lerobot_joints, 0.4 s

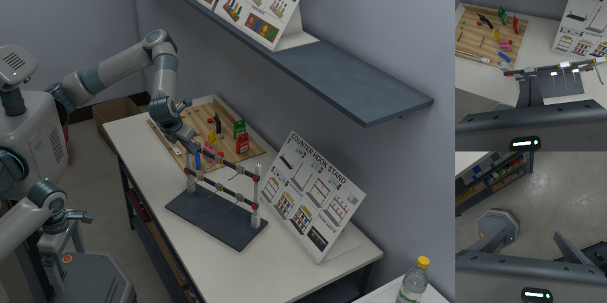R joints 102 83 -78 137 -70 105 -123, 354 -409 1014, 0 0 -100, 0 -100 0, 128. L joints 117 19 -106 107 -85 99 -39, 590 129 1038, 24 40 -88, 86 -51 0, 2. Torso joints 634. Base. Camera 876 -1140 1999, -10 80 -60, 99 12 0
{"right_j1.pos": 102.4, "right_j2.pos": 83.1, "right_j3.pos": -77.5, "right_j4.pos": 137.4, "right_j5.pos": -70.3, "right_j6.pos": 105.4, "right_j7.pos": -122.8, "right_grip.pos": 100, "left_j1.pos": 117.2, "left_j2.pos": 19.2, "left_j3.pos": -106.1, "left_j4.pos": 106.7, "left_j5.pos": -84.7, "left_j6.pos": 98.6, "left_j7.pos": -38.9, "left_grip.pos": 2, "t1.pos": 634.5, "forward.pos": 0.0, "left.pos": 0.0, "turn_left.pos": 0.0}

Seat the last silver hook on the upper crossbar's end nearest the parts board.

{"right_j1.pos": 102.4, "right_j2.pos": 83.1, "right_j3.pos": -77.5, "right_j4.pos": 137.4, "right_j5.pos": -70.3, "right_j6.pos": 105.4, "right_j7.pos": -122.8, "right_grip.pos": 100, "left_j1.pos": 116.8, "left_j2.pos": 19.8, "left_j3.pos": -106.6, "left_j4.pos": 106.7, "left_j5.pos": -85.5, "left_j6.pos": 98.3, "left_j7.pos": -39.5, "left_grip.pos": 0, "t1.pos": 634.5, "forward.pos": 0.0, "left.pos": 0.0, "turn_left.pos": 0.0}
